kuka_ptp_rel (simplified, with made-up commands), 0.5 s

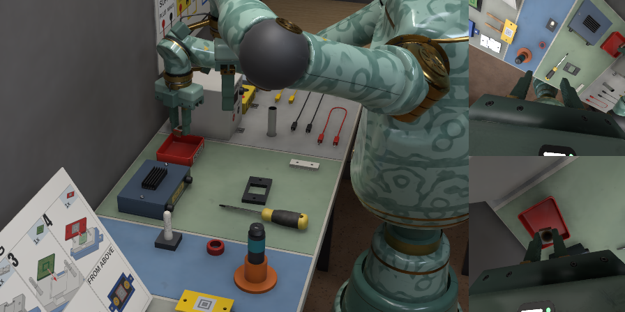R joints 57 -8 -23 54 145 132 -99, 577 -81 79, -1 0 -100, -96 27 0, 22. L joints 133 52 -107 123 149 -107 119, 371 215 338, 1 0 -100, 30 -95 1, 56. Torso joints 360. Base. Camera 55 1294 900, 23 -82 -52, -96 -27 1

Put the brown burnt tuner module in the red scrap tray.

R: PTP_REL {A1 -2.07, A2 -2.40, A3 5.13, A4 -6.77, A5 0.94, A6 -12.02, A7 3.41}
R: GRIP(0.0)
